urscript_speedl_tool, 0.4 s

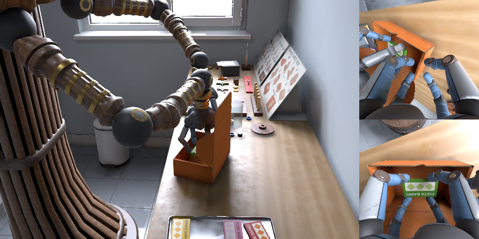R 63 721 1166, -1 100 -1, 93 1 37, 73, tips 0 -47 178, 47 -2 178, -3 46 178, -48 2 178. L 91 694 1297, 6 84 -54, -64 45 62, 44, tips 0 32 179, 31 0 179, 0 -32 179, -31 0 179. Base. Camera 799, -1 45 89, 100 3 0

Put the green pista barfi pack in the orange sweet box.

speedl(in_tool([-0.007, 0.017, 0.113, 0.00, 0.00, 0.00]), a=5) # right
rq_move(179) # right
set_thumb([0.000, 0.000, 0.000]) # right
set_index([0.000, 0.000, 0.000]) # right
set_middle([0.000, 0.000, 0.000]) # right
set_ring([0.000, 0.000, 0.000]) # right
speedl(in_tool([0.000, 0.000, 0.000, 0.00, 0.00, 0.00]), a=5) # left
rq_move(198) # left
set_thumb([0.000, 0.000, 0.000]) # left
set_index([0.000, 0.000, 0.000]) # left
set_middle([0.000, 0.000, 0.000]) # left
set_ring([0.000, 0.000, 0.000]) # left
set_base([0.000, 0.000, 0.000])
